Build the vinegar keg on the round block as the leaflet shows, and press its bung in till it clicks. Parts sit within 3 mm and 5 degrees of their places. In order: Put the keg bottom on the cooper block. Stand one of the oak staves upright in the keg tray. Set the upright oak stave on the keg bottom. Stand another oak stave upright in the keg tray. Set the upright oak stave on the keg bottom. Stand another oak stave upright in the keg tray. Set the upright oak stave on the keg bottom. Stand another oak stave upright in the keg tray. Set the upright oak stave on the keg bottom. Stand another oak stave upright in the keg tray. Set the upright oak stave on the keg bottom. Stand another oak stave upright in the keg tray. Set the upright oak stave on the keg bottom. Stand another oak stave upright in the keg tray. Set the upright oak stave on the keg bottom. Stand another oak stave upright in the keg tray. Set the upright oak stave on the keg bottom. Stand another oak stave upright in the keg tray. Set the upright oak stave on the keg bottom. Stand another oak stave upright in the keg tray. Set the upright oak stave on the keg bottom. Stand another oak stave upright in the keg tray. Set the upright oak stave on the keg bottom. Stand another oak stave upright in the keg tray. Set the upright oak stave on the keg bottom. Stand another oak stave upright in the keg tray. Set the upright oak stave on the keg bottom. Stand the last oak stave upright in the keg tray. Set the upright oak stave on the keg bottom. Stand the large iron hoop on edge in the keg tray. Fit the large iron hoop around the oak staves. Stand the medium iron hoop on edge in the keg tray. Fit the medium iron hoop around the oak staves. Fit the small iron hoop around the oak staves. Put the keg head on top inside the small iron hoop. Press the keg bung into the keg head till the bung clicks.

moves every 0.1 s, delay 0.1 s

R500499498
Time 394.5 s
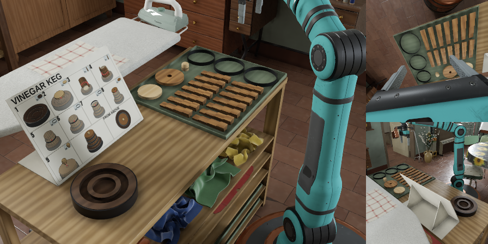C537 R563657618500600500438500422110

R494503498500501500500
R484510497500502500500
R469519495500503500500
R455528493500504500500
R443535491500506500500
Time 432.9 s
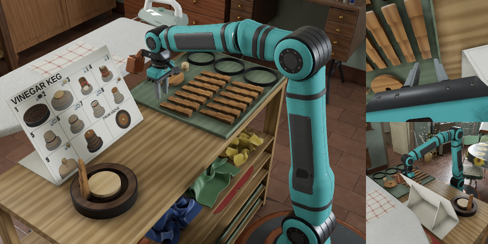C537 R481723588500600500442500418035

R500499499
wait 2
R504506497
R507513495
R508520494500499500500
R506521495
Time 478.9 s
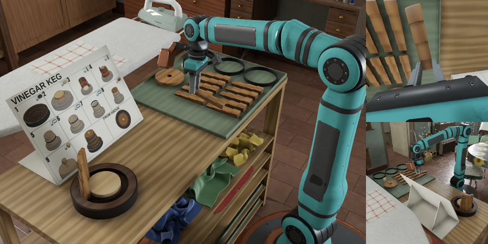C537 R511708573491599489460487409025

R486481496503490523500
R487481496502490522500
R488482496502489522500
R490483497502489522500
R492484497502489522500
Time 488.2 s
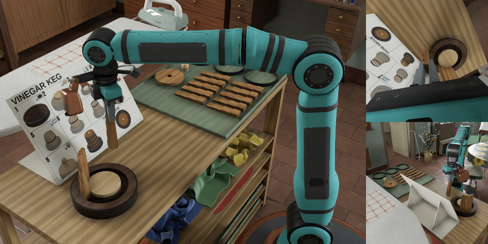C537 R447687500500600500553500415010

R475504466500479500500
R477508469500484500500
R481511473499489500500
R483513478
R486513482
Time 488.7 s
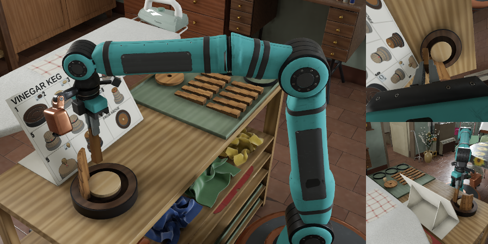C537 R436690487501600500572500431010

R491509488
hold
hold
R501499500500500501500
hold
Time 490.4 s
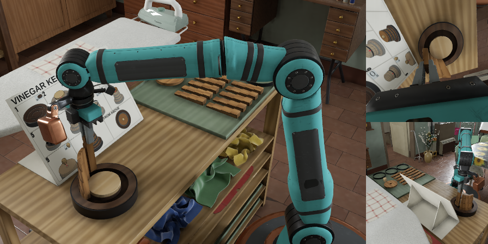C537 R433693484500600500573500432010

R500505497
R500505497
R500506497
R501505497
R501506497
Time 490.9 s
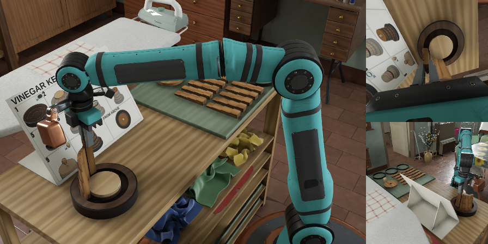C537 R433695483500600500573500432010

R501506498
R501506499
R501506499
R501505500
R501506500
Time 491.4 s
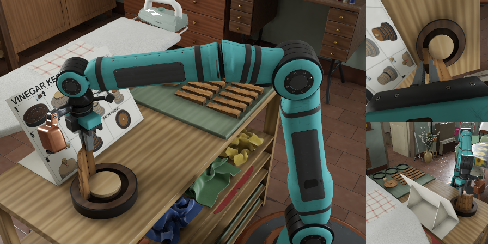C537 R432698482500600500573500432010

R501506500
R501506500
hold
hold
hold
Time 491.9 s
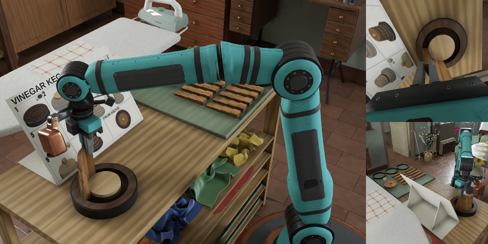C537 R432701482500600500573500432010

R501499500
hold
hold
hold
R501498500
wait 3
R502498500500500500514
R502499500500500500511
hold
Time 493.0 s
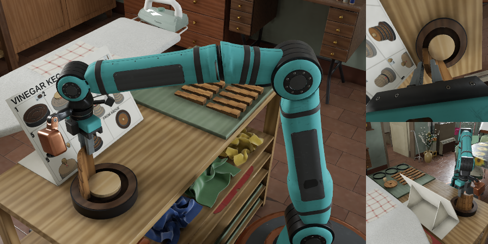C537 R432701482500600500573500432024

hold
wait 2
R501486501
R502474501
R503458504500501500500
R506448508500503500514
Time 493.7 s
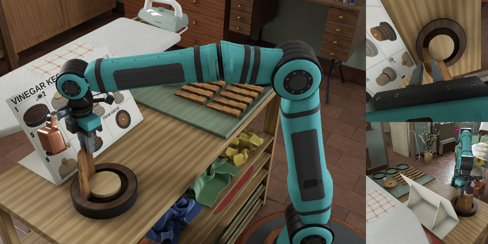C537 R432698482500600500573500432021

R511440519500506499500
R516436530500510498500
R521435541500513497500
R525438548501515496500
R529446556501518496500
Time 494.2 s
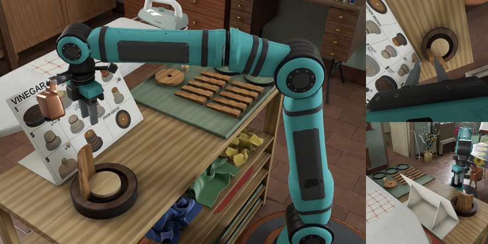C537 R436675490501600500566499425035

R532457562501520495500
R535470569501522495500
R537481573501523495500
R539489575501524495500
R539494575501524494500
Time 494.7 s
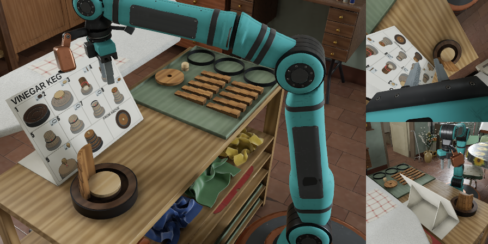C537 R449659515507600499543496410035

R539497576501524494500
R539499576501524494500
R539499576502524494500
R539499576502524494500
R538500575502524494500
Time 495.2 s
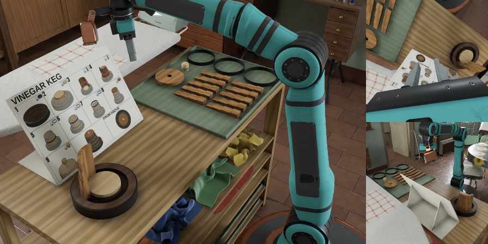C537 R464657545514599495510494401035

R538501575501524495500
R538506575501524495500
R537513573501524495500
R535528568501522494500
R531542561501520495500
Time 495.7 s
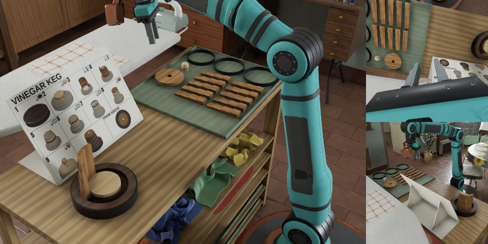C537 R479659575519598490476495403035

R526556550501516496500
R521567540501513497500
R516574532501510497500
R513578527501508497500
R512579524501507498500
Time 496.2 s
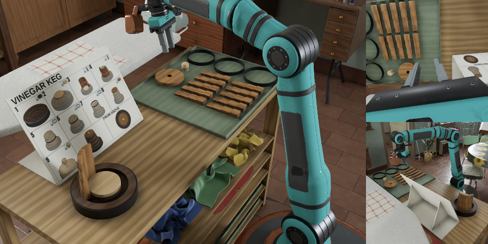C537 R489681595521597486454497411035

R512578522501507499500
R511572520501507499500
R510564518501506499500
R508549513501504499500
R506535509501503499500
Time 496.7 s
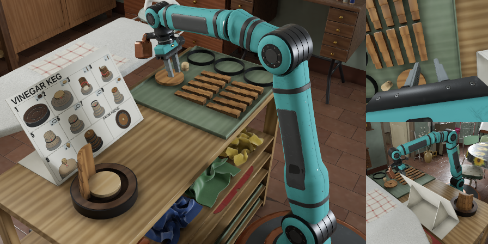C537 R494712604522596484445499416035

R504521505501502500500
R502511503
R501505501
hold
hold
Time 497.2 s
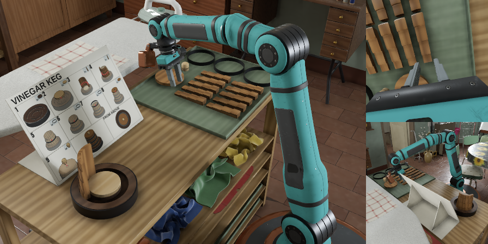C537 R496722607522596484443500418035

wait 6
R500498498
hold
hold
hold
R500499499
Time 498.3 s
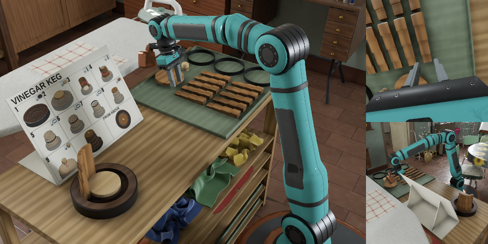C537 R495722607522596484443500418035

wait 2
R503506497
R506514495
R507520495
R506521496
R503521498
R502518498
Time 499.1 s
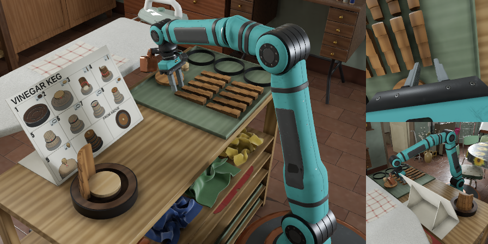C537 R497727606522596484443500418035

R501513499
hold
hold
R500499499
R500499499500500500479
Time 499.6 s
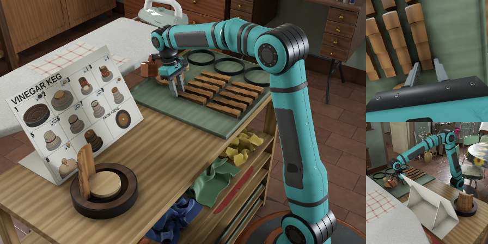C537 R498733606522596484443500418035

hold
hold
hold
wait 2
R500486499
R500472498
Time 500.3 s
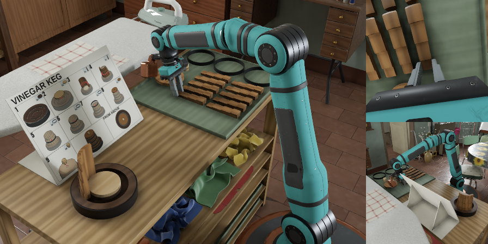C537 R497733606522596484443500418025

R498456496501498503500
R496449494502497507500
R493453490503495512500
R491459486504494517500
R490467483504492521500
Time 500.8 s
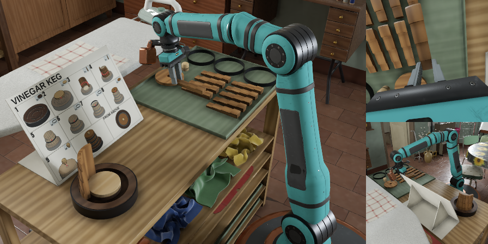C537 R496716604515598487446497416025

R490472482505491523500
R491476482505491523500
R493478482505491523500
R495479482505492523500
R497479482505492523500
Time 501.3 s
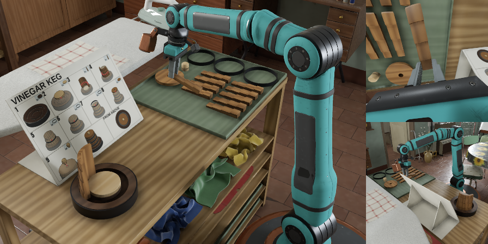C537 R492706597485599494459488409025

R499480481505492523500
R500480481505491523500
R501481481505491523500
R503482481505491523500
R504483481505491523500
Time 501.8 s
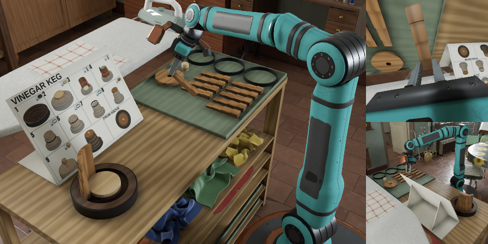C537 R491699590455589497475484404025

R506485481505491523500
R507486482505491523500
R508487481504491523500
R509488482504492523500
R511489482504492523500
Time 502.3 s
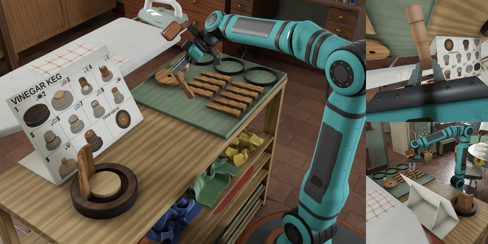C537 R493693582429571495493486401025

R512491483505491523500
R512493483505491523500
R512497483505491523500
R513502484505491523500
R513511486504492521500
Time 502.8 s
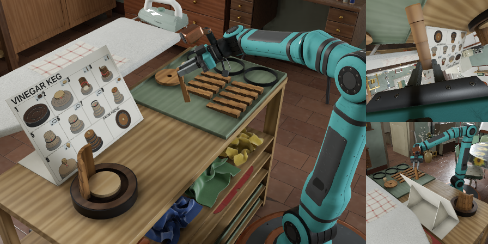C537 R498691576411545489508493401025

R511521488504493517500
R507528492502496511500
R504528495
R502520498500499502500
R501511498
